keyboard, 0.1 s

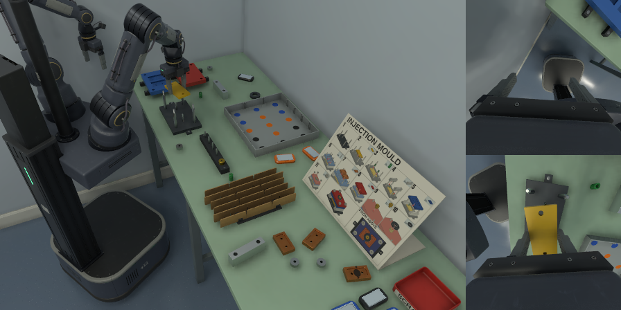R -237 901 1410, 0 100 0, 79 0 61, 55. L -636 898 1626, 0 100 0, 80 0 -60, 110. Base. Camera 1058, 0 67 74, 100 0 0

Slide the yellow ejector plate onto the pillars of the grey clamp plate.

R> f4 e4 x10
